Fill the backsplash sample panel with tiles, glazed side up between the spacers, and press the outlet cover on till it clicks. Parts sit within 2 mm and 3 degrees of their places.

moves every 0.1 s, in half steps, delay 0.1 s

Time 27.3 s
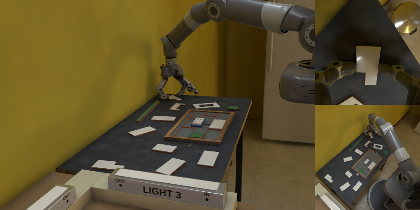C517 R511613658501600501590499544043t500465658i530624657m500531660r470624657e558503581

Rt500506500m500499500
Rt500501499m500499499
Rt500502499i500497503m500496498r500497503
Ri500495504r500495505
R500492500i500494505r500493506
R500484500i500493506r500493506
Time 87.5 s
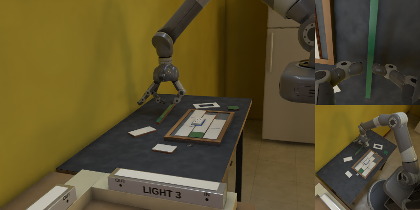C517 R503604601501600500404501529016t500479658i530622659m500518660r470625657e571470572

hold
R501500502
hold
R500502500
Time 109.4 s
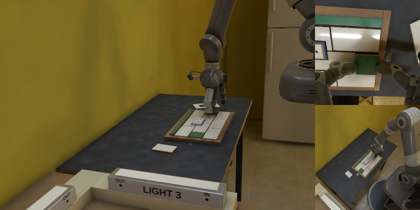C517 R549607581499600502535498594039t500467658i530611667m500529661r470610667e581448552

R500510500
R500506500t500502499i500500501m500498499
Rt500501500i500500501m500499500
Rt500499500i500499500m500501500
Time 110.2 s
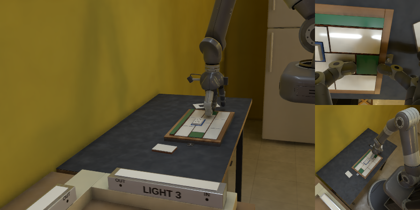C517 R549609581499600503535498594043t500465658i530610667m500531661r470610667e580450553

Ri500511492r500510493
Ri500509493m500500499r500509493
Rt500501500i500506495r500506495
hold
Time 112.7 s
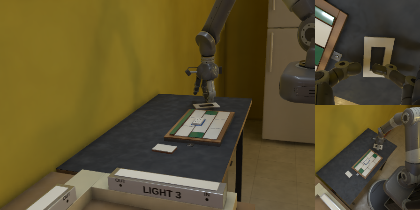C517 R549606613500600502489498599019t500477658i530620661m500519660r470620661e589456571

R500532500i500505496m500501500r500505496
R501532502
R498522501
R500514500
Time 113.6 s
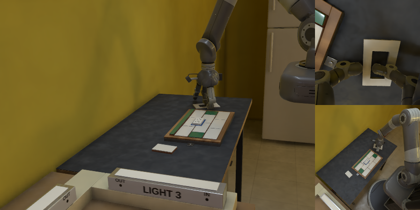C517 R549613613499600502489498599018t500478658i530623658m500519660r470623658e586461574

hold
Rt500504500m500495500r500502498
Rt500499500i500501499m500499500
Rt500500499i500499501m500497498r500500499
R500500500i500497503r500498502
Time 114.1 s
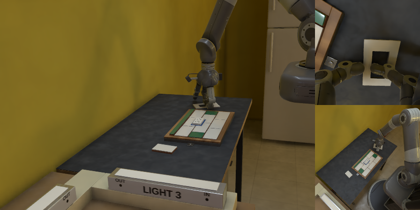C517 R549613613499600502488498599011t500482658i530623659m500515661r470622660e586460574

R500492500t500502499i500496503m500496498r500497502
R500484500i500496503m500497499r500499501
Ri500497503r500499501
R500496500i500495504
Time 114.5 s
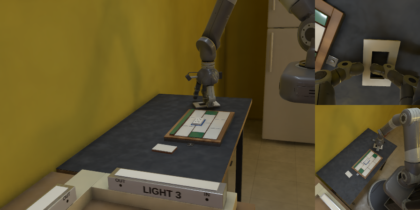C517 R549611613499600502488498599011t500481658i530618662m500515660r470616665e587459573

Ri500495504
hold
R501496497
R499480489498496501500
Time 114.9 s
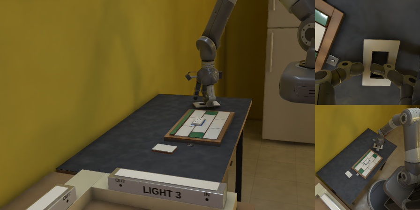C517 R549611613499600502489498599011t500481658i530614666m500515660r470617664e587459573

R495464475500488500500
R492454452500476500500
R485456426500464500500
R481474403502452499500
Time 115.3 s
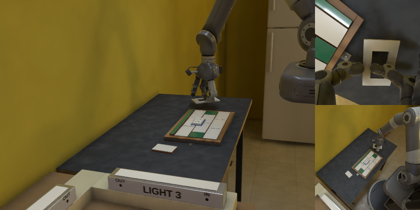C517 R548603605499600502475498597011t500481658i530613666m500515660r470617664e590454568

R479492386502442499500
R476500381500440500500
R475502379500438500500
R477504378500438500500
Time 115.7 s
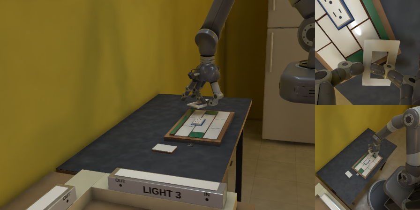C517 R543601581498600503436496577011t500481658i530613666m500515660r470617664e589447557

R479506382500442500500
R482510400500450500500e479498475
R485512424500460500500
R491512450498474501500
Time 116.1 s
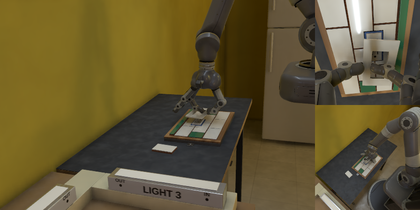C517 R538603557497600503411496544011t500481658i530613666m500515660r470617664e584445549

R495508471498486501500
R498504488
hold
hold
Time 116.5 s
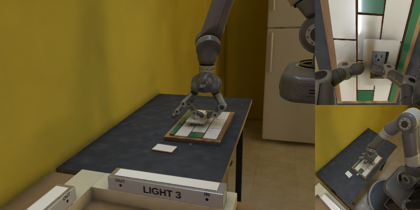C517 R537604551496600502407496535011t500481658i530613666m500515660r470617664e582446547

hold
R500504500
R500510500499500498500
R500510500
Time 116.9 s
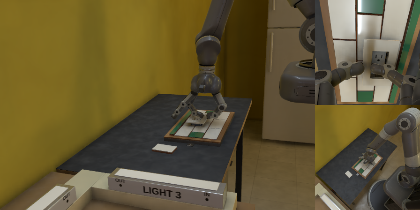C517 R537605551496600502407496536011t500481658i530613666m500515660r470617664e581446547

R498508501
R500506500
R500506500
R500504500
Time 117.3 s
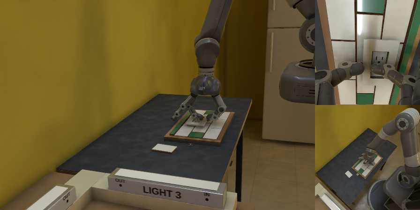C517 R537607551497600501407497536011t500481658i530613666m500515660r470617664e579447548

Rt500501500
Rm500499500
Rt500499500m500501500
Rt500498500m500503500
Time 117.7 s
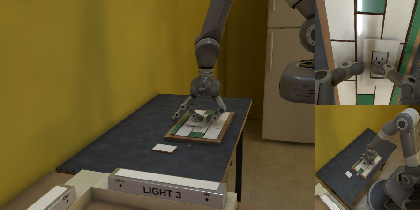C517 R537607551497600501407497536011t500481658i530613666m500515661r470617664e579448548

hold
Rt500499500i500505496r500503497
Ri500508494r500505495
Ri500509493
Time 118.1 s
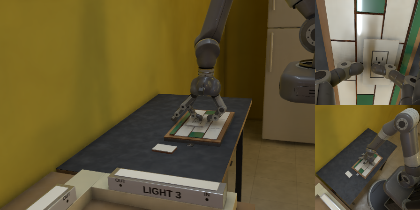C517 R537607551497600501407497536015t500480658i530615665m500518660r470617664e579448548

Ri500507494r500509492
Rr500508493
Ri500502498
Rt500496500i500503497m500504500r500503497
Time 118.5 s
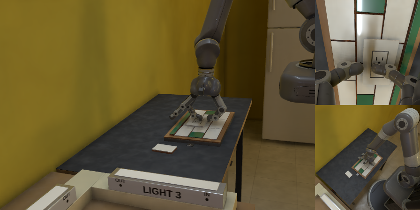C517 R537607551497600501407497536015t500480658i530622660m500518660r470620661e579448548

R500494500t500489501m500511500r500505496
R498488501i500504496
R487488505t500493500
R475492509499500498500
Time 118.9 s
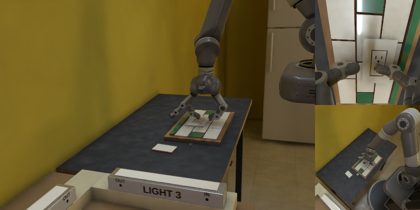C517 R537606552497600501407497536033t500471659i530622660m500527660r470622659e580447548

R474498510i500503497
R476502511499500498500
R486508508
R496512502
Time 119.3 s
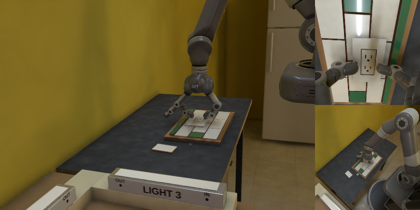C517 R531605554498600501407498536036t500469658i530621660m500529661r470623658e579449550

R500512500i500503497
R500508500
R500508500
R500508500i500503497
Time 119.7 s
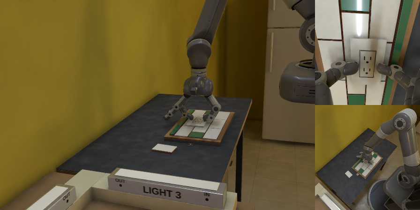C517 R531608554498600501407498536036t500469658i530620661m500529660r470623658e577450551

R500508500
R499510498i500503497
Ri500503497
Ri500503497
Ri500503497
Rm500499501
Rt500500502
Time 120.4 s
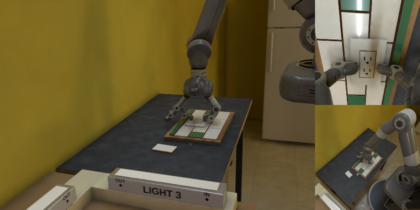C517 R531608554498600501407498536036t500469657i530616664m500529660r470623658e576451551

hold
R500508500i500506495
R500494500
R500478500t500494502m500505501
R507456496t500490506i500505496m500514511
R515438494t500486514i500505496m500515516
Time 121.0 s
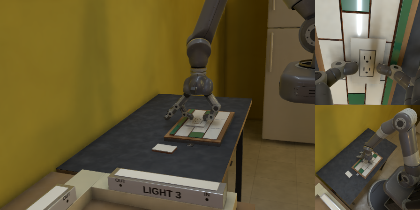C517 R531606554498600501407498536037t500469659i530618663m500529660r470623658e578449550

R517430493t500488514i500505496m500511513
R517430493i500504496m500505507
R517436493
R515446494t500499502i500503497m500501501
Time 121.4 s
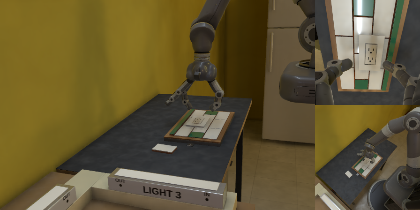C517 R535591552498600501407497536068t500454673i530623659m500545676r470623658e591440544

R510462497t500500499
R506476499t500500499i500503497
R503488501i500504496
hold
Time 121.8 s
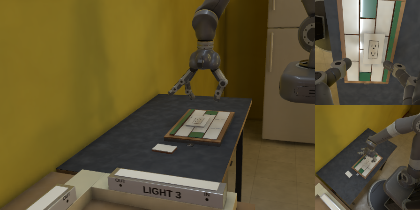C517 R537582552498600501407498536070t500452675i530622660m500546677r470623658e599436539

hold
hold
hold
hold
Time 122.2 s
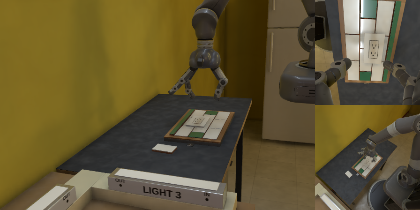C517 R537582552498600501407498536070t500452675i530621660m500546677r470623658e599436539

hold
hold
hold
hold
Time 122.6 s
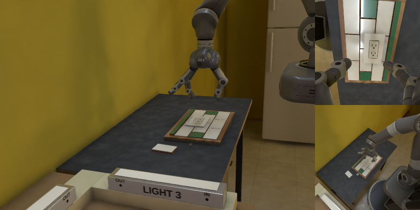C517 R537582552498600501407498536070t500452675i530621660m500546677r470623658e599436539

hold
hold
